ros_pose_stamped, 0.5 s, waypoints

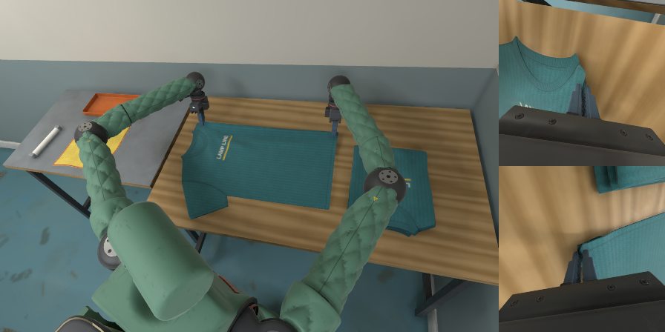R 947 -5 39, -32 -10 -94, -89 -30 34, 6. L 745 592 38, -32 -11 -94, 89 31 -33, 4. Base. Camera 71 -327 1078, 43 43 -80, 54 -83 -16
right_pose: {position: {x: 0.9473, y: -0.0052, z: 0.0392}, orientation: {x: 0.800, y: -0.575, z: -0.103, w: 0.138}}
right_gripper: {position: 0.0057}
left_pose: {position: {x: 0.7447, y: 0.5924, z: 0.0376}, orientation: {x: -0.573, y: -0.802, z: 0.137, w: 0.099}}
left_gripper: {position: 0.0041}
base: {forward: 0.0000, left: 0.0000, turn_left: 0.000}

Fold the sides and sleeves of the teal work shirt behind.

right_pose: {position: {x: 0.9572, y: -0.0018, z: 0.0265}, orientation: {x: 0.799, y: -0.576, z: -0.102, w: 0.142}}
right_gripper: {position: 0.0050}
left_pose: {position: {x: 0.7554, y: 0.5958, z: 0.0255}, orientation: {x: -0.573, y: -0.801, z: 0.141, w: 0.101}}
left_gripper: {position: 0.0000}
base: {forward: 0.0001, left: -0.0001, turn_left: 0.000}
